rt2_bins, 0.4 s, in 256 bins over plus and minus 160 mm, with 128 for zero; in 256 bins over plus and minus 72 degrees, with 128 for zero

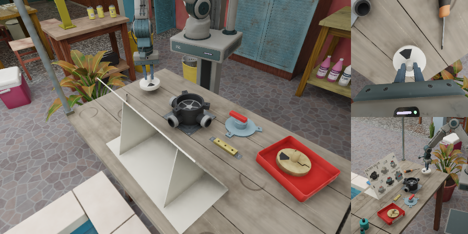R 530 -2 80, 0 0 -100, 62 -78 -1, 20. Camera 1201 613 581, -63 -44 -65, -55 83 -3

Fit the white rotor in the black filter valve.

0 145 188 164 127 128 46 227
